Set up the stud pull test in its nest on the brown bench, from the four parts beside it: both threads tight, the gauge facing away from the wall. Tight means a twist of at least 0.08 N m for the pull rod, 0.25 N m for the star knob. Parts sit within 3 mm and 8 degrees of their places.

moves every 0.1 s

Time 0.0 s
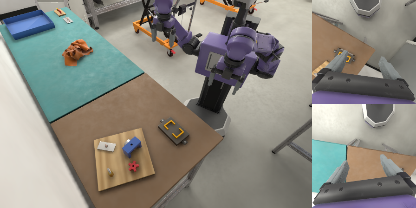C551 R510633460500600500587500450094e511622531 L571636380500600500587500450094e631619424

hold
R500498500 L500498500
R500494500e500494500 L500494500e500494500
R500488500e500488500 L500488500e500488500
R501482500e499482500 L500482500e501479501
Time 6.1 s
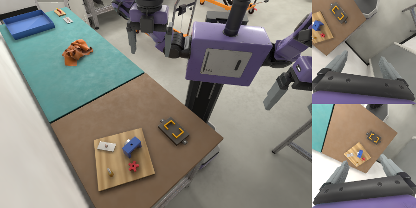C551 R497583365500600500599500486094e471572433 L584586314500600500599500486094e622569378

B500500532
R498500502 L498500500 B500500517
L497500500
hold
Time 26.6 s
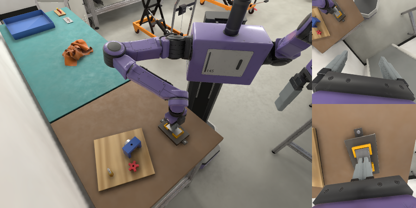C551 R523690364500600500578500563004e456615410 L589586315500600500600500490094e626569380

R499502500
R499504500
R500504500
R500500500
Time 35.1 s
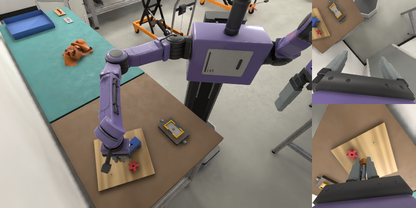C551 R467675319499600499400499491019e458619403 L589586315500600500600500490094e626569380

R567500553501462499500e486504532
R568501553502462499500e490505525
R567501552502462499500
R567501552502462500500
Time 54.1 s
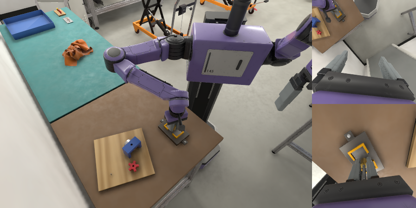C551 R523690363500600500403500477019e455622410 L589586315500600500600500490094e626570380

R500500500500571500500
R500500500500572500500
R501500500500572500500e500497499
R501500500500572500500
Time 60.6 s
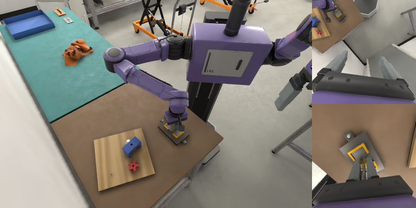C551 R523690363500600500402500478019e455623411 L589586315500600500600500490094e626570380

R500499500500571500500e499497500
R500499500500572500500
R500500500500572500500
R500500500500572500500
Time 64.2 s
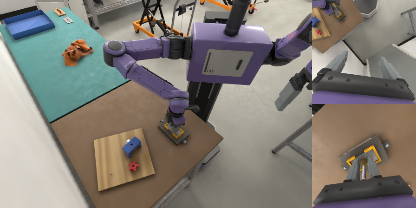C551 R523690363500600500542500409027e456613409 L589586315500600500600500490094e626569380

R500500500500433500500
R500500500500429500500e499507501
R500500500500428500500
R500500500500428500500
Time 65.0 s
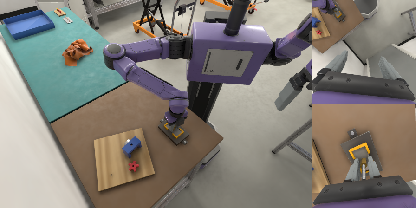C551 R523690363500600500583500555027e456618410 L589586315500600500600500490094e626569380

R500499500500428500500e498506502
R500500500500428500500
R500500500500429500500
R500500500500429500500
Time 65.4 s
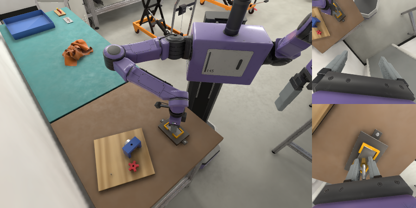C551 R523690363500600500511500599027e455619410 L589586315500600500600500490094e626569380

R500500500500429500500e499506501
R500500500500428500500
R500500500500429500500
R500500500499429500500
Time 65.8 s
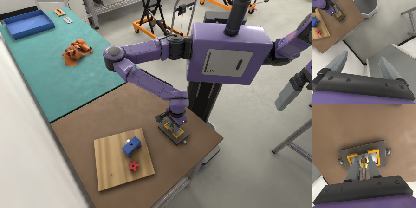C551 R523690363500600500431500572027e455621410 L589586315500600500600500490094e626569380

R500500500499429500500e499505501
R500500500500428500500
R500500500500428500500
R500500500500429500500e500505501
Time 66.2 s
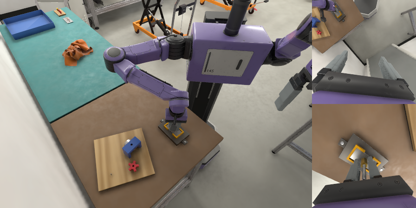C551 R523690363500600500400500493027e455622410 L589586315500600500600500490094e626569380

R500500500500429500500
R500500501500438500500
R500500500500460500500
R501500500500482500500
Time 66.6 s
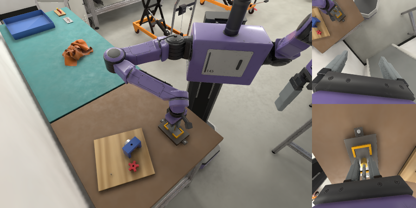C551 R523690363500600500426500433027e455624411 L589586315500600500600500490094e626570380

hold
hold
hold
hold
R500499500500500500473
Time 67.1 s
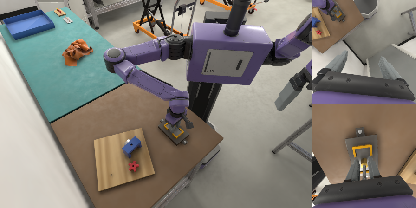C551 R523690363500600500427500432027e455624410 L589586315500600500600500490094e626570380

hold
hold
hold
R500500500500502500500
R500500501500520500500
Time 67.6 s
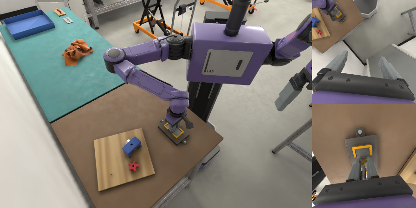C551 R523690363500600500426500433019e455624410 L589586315500600500600500490094e626570380

R500500501500544500500e499500502
R500500501500563500500
R500500500500570500500
R500500500500571500500
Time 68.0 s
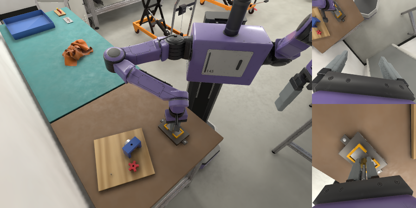C551 R523690363500600500400500499019e455623411 L589586315500600500600500490094e626570380

R500500500500571500500e500497499
R500500500500571500500
R500500500500572500500
R500500500500572500500
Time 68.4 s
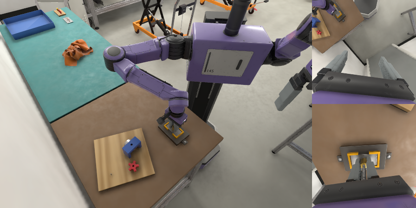C551 R523690363500600500435500576019e455621411 L589586315500600500600500490094e626569380

R500500500500572500500e501497499
R500500500500571500500
R501500500500571500500
R501500500500571500500e501496498
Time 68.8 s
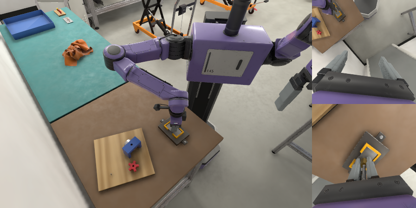C551 R523690363500600500516500599019e455620410 L589586315500600500600500490094e626569380

R501500500500572500500
R501500500500572500500
R500500500500572500500e501496499
R500500500500571500500
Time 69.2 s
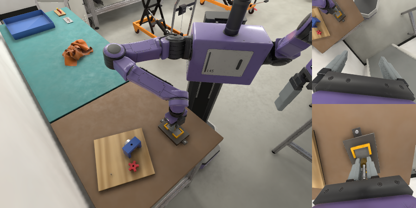C551 R523690364500600500586500550019e455618410 L589586315500600500600500490094e626569380

R500500500500571500500
R500500499500572500500e500495499
R500500499500572500500
R500500500500572500500
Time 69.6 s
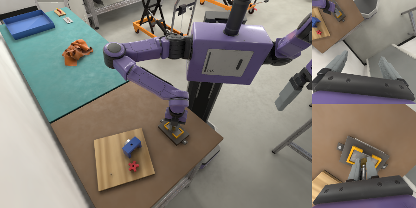C551 R523690363500600500594500466019e456616409 L589586315500600500600500490094e626569380

R500500500500571500500e500495500
R500500500500571500500
R500500500500570500500
R500500500500552500500
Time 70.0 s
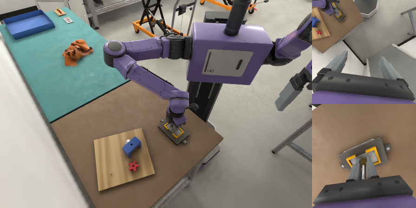C551 R523690363500600500536500407019e456614409 L589586315500600500600500490094e626569380

R500500500500529500500
hold
hold
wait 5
R499501500500500500515
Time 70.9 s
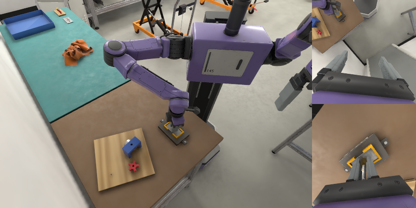C551 R523690363500600500521500402019e456613409 L589586315500600500600500490094e626569380

R499501500500500500508
hold
hold
R501499501500491500500e498504502
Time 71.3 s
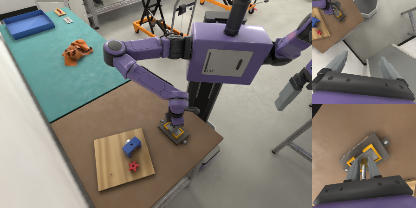C551 R523691363500600500521500402027e456613409 L589586315500600500600500490094e626569380

R501499501500468500500
R501500500500446500500
R500500500500432500500e499507501
R500500500500429500500
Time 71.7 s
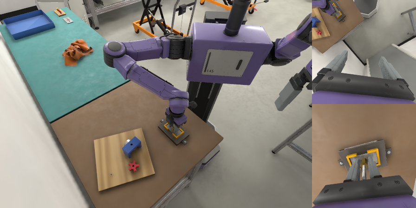C551 R523691363500600500567500426027e456615409 L589586315500600500600500490094e626569380

R500500500500429500500
R500500500500429500500
R500500500500429500500e499507501
R500500500500428500500
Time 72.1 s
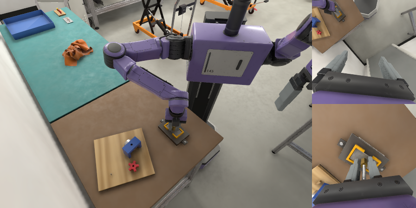C551 R523691363500600500600500504027e456617410 L589586315500600500600500490094e626570380

R500500500500428500500
R500500500500428500500
R500500500500429500500e499506501
R500500500500429500500
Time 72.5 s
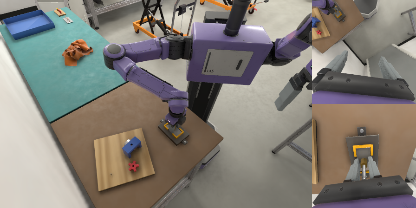C551 R523691363500600500561500579027e455618410 L589586315500600500600500490094e626569380

R500500500500429500500
R500500500500429500500
R500500500499429500500e500506501
R500500500499428500500
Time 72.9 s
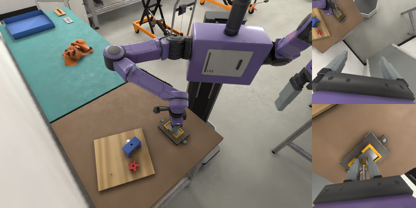C551 R523691363500600500479500598027e455620410 L589586315500600500600500490094e626569380

R500500500499428500500
R500499500500428500500e500505499
R500500500500429500500
R500500501500429500500
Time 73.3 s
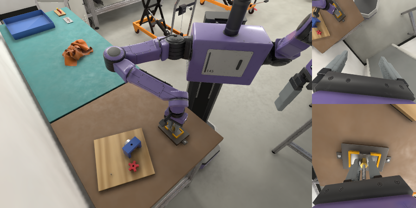C551 R523691363500600500411500546027e455622410 L589586315500600500600500490094e626569380

R500500500499429500500
R500499500499429500500e500504500
R500500500500429500500
R500500501500437500500
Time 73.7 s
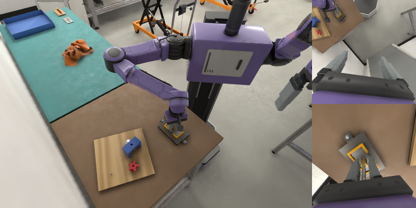C551 R523691363500600500407500463027e455623411 L589586315500600500600500490094e626570380

R500500500500460500500
R500500500500482500500
hold
hold
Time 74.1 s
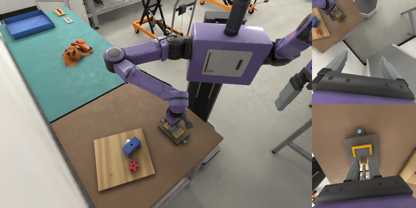C551 R523691363500600500426500432027e455623411 L589586315500600500600500490094e626570380

hold
R500500500500500500473
hold
hold
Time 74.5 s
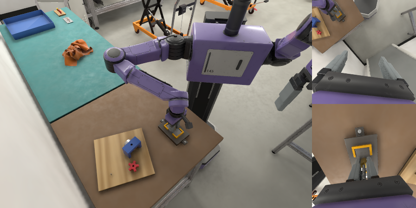C551 R523691363500600500426500432019e455623411 L589586315500600500600500490094e626570380

hold
R500499500500509500500e500503501
R500499500500531500500
R501499500500553500500
R501499500500566500500
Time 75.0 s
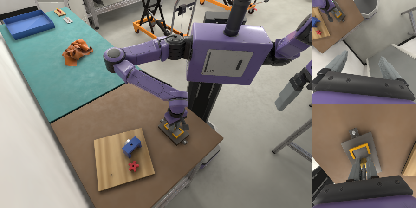C551 R523691363500600500410500457019e455624411 L589586315500600500600500490094e626570380

R500499500500568500500e500497499
R500499500500569500500
R500500500500569500500
R500500500500570501500
